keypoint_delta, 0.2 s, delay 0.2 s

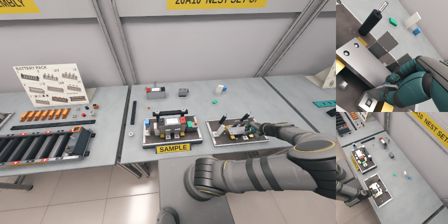R 488 618 316, 6 100 -6, 0 6 100, 2, tips 13 30 105, 20 44 104, 4 46 106. Base. Head -6 53. Camera 691, 0 80 61, 100 0 0

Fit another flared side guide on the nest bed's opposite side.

R499501500501498480501501520t500489499i501515501m501513499 B500500500
